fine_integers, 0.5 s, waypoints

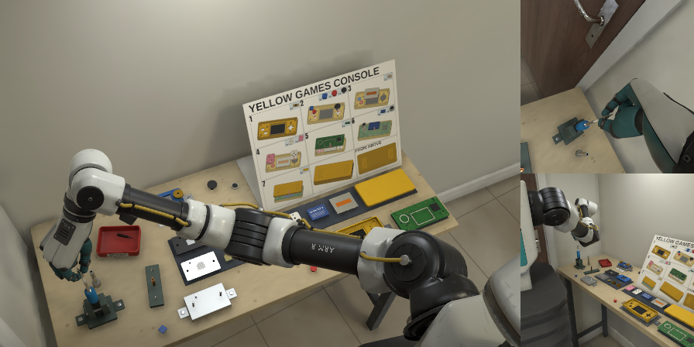R 562 -429 1007, 0 0 -100, 71 70 0, 0, tips 15 39 125, 16 57 126, 7 44 71, -10 40 63, -21 39 57. Base. Camera 361 111 1993, -16 -57 -80, -97 22 4
56178,-42925,100749,-12120,-28973,-35,0,1499,3880,12485,1586,5712,12561,658,4390,7085,-974,4029,6329,-2098,3925,5730,0,0,0

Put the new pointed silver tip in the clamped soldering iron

56221,-42915,100331,-12121,-28978,-43,55,1522,4316,12336,1642,5377,12471,655,4344,7104,-981,4040,6363,-2098,3917,5866,2,2,3
